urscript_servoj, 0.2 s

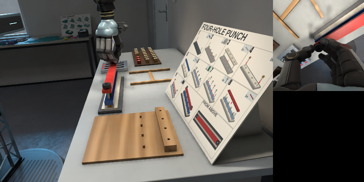R joints -55 54 -50 119 68 42 83, 602 153 117, 1 1 -100, -55 -83 -1, 25, tips 0 -24 176, 30 13 176, 0 25 179, -30 11 176. Torso joints 591. Base. Camera 768 -801 360, -6 91 -40, 100 4 -8
servoj([-0.9665, 0.9409, -0.8758, 2.0740, 1.1785, 0.7405, 1.4571])
rq_move(213)
set_thumb([0.000, -0.024, 0.176])
set_index([0.030, 0.013, 0.176])
set_middle([0.000, 0.025, 0.179])
set_ring([-0.030, 0.011, 0.176])
set_torso([0.591])
set_base([0.000, 0.000, 0.0000])

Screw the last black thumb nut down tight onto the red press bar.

servoj([-0.9656, 0.9433, -0.8768, 2.0748, 1.1787, 0.7406, 1.4640])
rq_move(212)
set_thumb([0.000, -0.023, 0.176])
set_index([0.030, 0.014, 0.176])
set_ring([-0.030, 0.012, 0.176])
set_base([0.000, 0.000, 0.0001])
